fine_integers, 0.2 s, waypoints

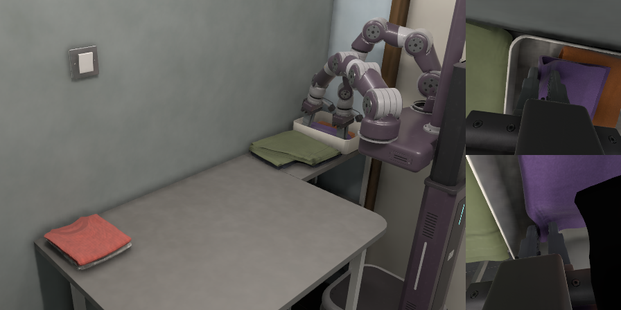R 375 -121 828, -1 -7 -100, 0 -100 7, 16. L 569 -128 841, 25 -3 -97, -1 -100 3, 16. Base. Camera -638 1609 1667, 63 -65 -43, -71 -70 2
37512,-12118,82761,30687,-60,-147,1599,56943,-12760,84097,30864,-48,3865,1620,0,0,0

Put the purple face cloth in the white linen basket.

37486,-12365,82879,30695,-66,-157,2292,56924,-12919,84289,30843,-47,3995,2357,-12,-7,0
